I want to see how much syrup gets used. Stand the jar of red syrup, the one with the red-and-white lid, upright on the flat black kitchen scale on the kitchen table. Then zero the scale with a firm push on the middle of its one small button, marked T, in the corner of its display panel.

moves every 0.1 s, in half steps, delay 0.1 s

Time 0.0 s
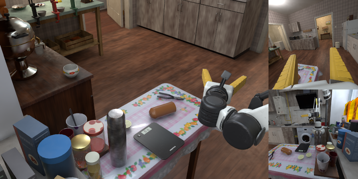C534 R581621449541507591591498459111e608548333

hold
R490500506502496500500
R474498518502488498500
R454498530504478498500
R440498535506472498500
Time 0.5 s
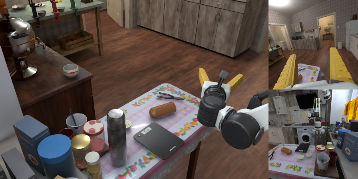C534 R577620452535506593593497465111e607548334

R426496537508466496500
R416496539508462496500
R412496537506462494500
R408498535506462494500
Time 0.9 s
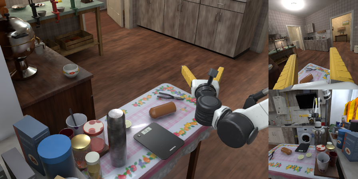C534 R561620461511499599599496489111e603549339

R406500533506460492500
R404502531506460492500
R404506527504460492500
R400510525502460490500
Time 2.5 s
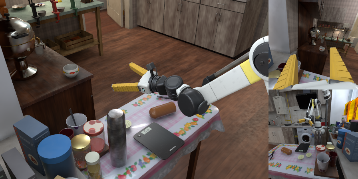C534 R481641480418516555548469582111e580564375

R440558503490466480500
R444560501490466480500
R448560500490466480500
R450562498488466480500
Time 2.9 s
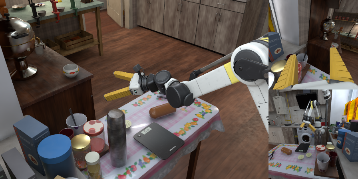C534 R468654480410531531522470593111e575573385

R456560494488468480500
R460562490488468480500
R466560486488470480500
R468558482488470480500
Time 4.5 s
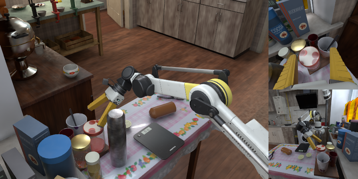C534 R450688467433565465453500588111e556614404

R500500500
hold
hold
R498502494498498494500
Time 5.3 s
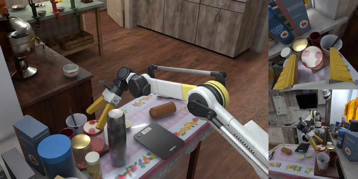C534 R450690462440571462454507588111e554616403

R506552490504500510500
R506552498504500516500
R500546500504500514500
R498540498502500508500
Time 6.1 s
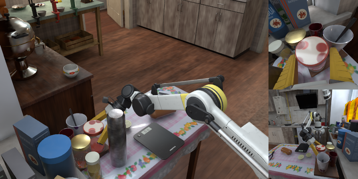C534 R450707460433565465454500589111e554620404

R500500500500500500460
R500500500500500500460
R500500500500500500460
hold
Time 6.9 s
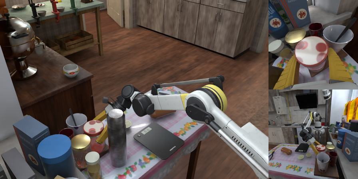C534 R450707460433565465454500589092e554620404

R514478522
R528464542500498500500
R539456560
R551456570498498500500
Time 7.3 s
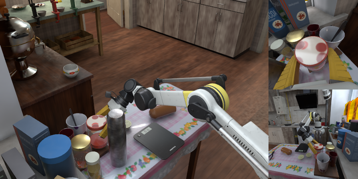C534 R455701469434566465453500588092e557620407

R559458571498498502500
R569462565500498502500
R579468557
R590476543500498500500
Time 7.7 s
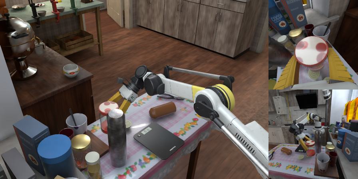C534 R468694481434566463452500588092e563624411

R600484527
R602492505500500500500
R604500487
R600508473
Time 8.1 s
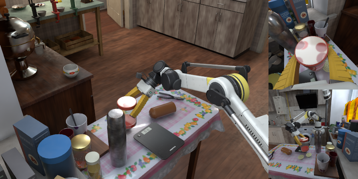C534 R490691485433565464452500588092e573615414

R596514465500500498500
R594518459
R596520457498500498500
R592522461498500498500
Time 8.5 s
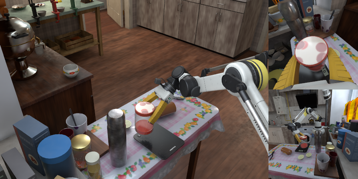C534 R511695477433565465453499588092e582601412

R584524467
R570524475500500498500
R552524486
R532520492
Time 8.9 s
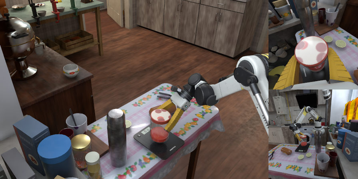C534 R528700471433565466454499589092e590595411

R514514498498500500500
hold
R502502500
hold
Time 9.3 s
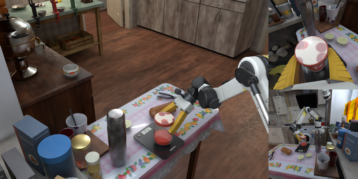C534 R531703471433565465454500589092e592596412

hold
R500500500
R498510498
R498520498502500500500
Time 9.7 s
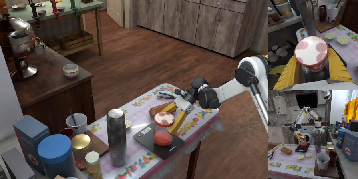C534 R531704470433565465454500589092e592597412

R498518500
R500512500
R500508500
R502506500
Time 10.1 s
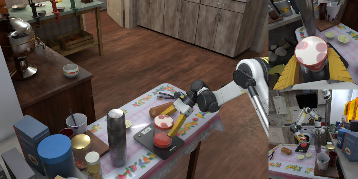C534 R531708470433565466454499589092e592599413

R502504500
hold
hold
R500504500500500500518
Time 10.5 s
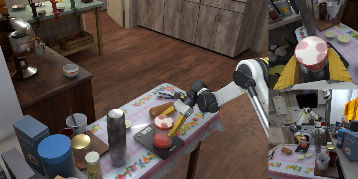C534 R531708470432565466454499589092e592600414

hold
hold
hold
hold
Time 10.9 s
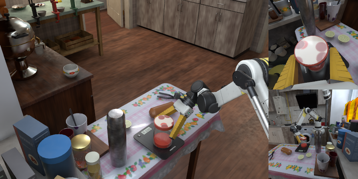C534 R531708470432565466454500589111e592600414

R500500500
R508494504
R524484512502498500500
R542482526504496498500
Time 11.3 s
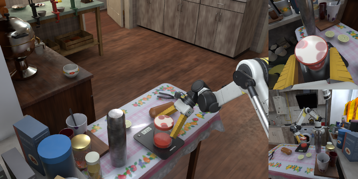C534 R532707471433565466454499589111e592600414

R556492541508492496500
R550500550512488492500
R524502550516484490500
R502502544516484488500
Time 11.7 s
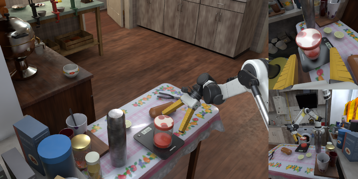C534 R543706481439572466446494584111e596601415

R492500534514488490500
R492500522510492494500
R494500512506496496500
R498502506504498498500
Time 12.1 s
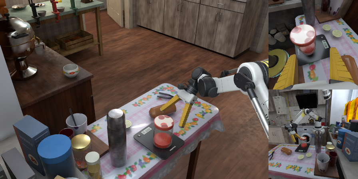C534 R542706487445577467440491579111e594603416

hold
R500500502
hold
hold
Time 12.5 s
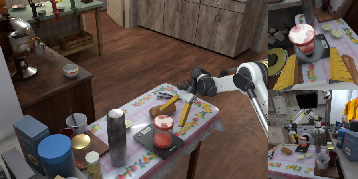C534 R542706487446577467439491579111e594603416

hold
R484502518504496498460
R466506538510490496460
R446510551512488494460
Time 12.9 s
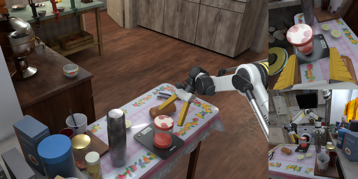C534 R539706490447579468437489577111e593605416

R431510553512488494460
R418512545512490494460
R406516529512494496460
R402520501508498496460
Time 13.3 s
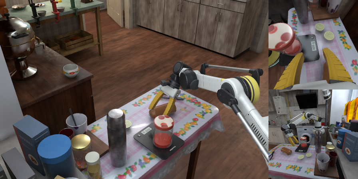C534 R524709501454584470430487570064e585619419

R406522475504502498460
R418528453502504500468
R435536437498504502500
R453540440
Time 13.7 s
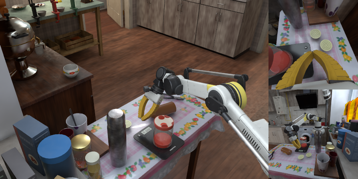C534 R504714494455585472430487571000e574625417

R468540448496502502500
R484530464
R492522480498500502500
R496518490
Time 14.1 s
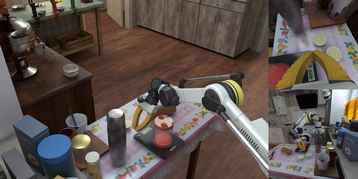C534 R498722484454584471432487572000e570621415

R498518494
R498516496
R500516498498500500500
R500518500
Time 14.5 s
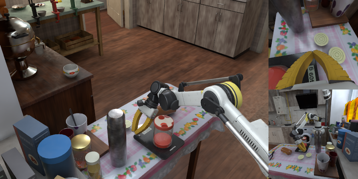C534 R498726483453583470431487572000e570623415

R500516500
hold
hold
R500484504500500500540
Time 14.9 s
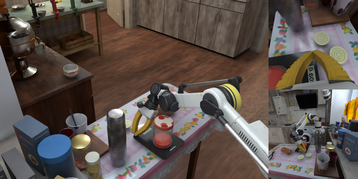C534 R498728483453583470432488572000e569626415

R500458510500502498540
R500434522498504498540
R502420532498506498540
R508416542496508496540
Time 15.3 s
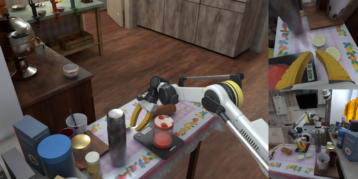C534 R498717486454583470433489573032e570622415

R516414544494510496540
R524416540494512496540
R530416534494514498531
R536418528494516498500
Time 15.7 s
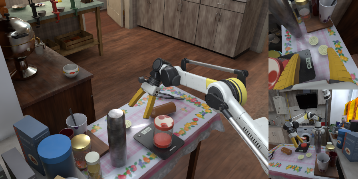C534 R502699495455584470438495578102e573620415

R540424522494514498500
R532442516494510498500
R524458510496508500500
R512480504498504500500
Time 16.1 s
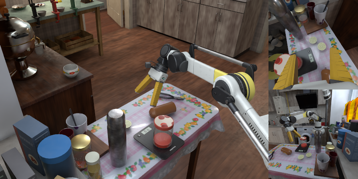C534 R509684499453583471446499584111e578614416

hold
hold
hold
hold
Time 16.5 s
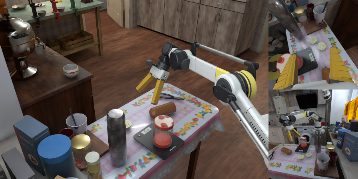C534 R510682500453583471447500585111e579613415

R500500500
hold
hold
hold
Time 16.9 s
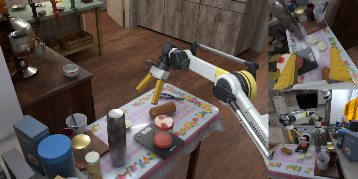C534 R510682500453583471447500585111e579613415

hold
hold
hold
hold
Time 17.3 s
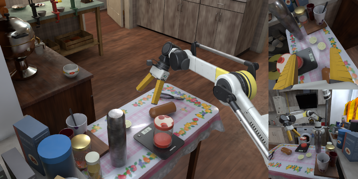C534 R510682500453583471447500585111e579613415

hold
hold
hold
hold
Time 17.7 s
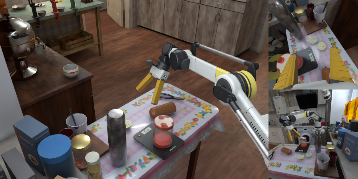C534 R510682500453583471447500585111e579613415

done
